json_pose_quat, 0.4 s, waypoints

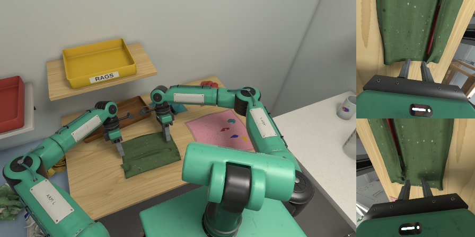R 577 -65 35, -46 5 -89, 89 -1 -46, 30. L 577 155 36, -46 -4 -89, -89 0 46, 30. Base. Camera -68 157 921, 61 -27 -74, -39 -92 1
{"right": {"position": [0.577, -0.065, 0.035], "rotation": [0.182, -0.694, -0.680, 0.151], "gripper": 0.030}, "left": {"position": [0.577, 0.155, 0.036], "rotation": [0.180, 0.689, -0.685, -0.153], "gripper": 0.030}, "base": [0.000, 0.000, 0.000]}

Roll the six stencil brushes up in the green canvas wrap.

{"right": {"position": [0.618, -0.075, 0.032], "rotation": [-0.006, -0.709, -0.705, -0.008]}, "left": {"position": [0.624, 0.143, 0.031], "rotation": [-0.006, 0.706, -0.708, 0.004]}}
